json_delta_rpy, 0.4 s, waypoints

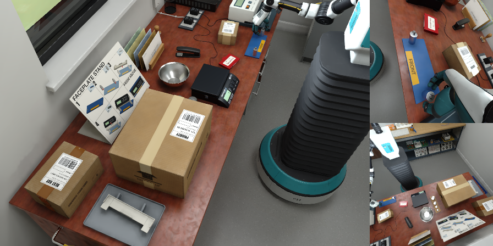R 430 -441 49, -29 -19 -94, 77 54 -34, 37, tips 15 21 124, 24 73 125, 6 73 125, -10 40 66, -21 39 59. Base. Camera 443 1312 1284, 17 -59 -79, -97 -26 -1

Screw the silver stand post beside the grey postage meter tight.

{"arm": {"position": {"x": -1.8, "y": 1.3, "z": 0.4}, "rotation": {"roll": 0.0, "pitch": -0.7, "yaw": 53.9}, "thumb": {"thumb_x": -0.1, "thumb_y": 0.2, "thumb_z": 0.0}, "index": {"index_x": 0.0, "index_y": -0.1, "index_z": 0.0}, "middle": {"middle_x": -0.4, "middle_y": 0.8, "middle_z": -0.8}, "ring": {"ring_x": 0.0, "ring_y": 0.0, "ring_z": 0.4}, "little": {"little_x": 0.8, "little_y": 0.0, "little_z": 0.0}}}
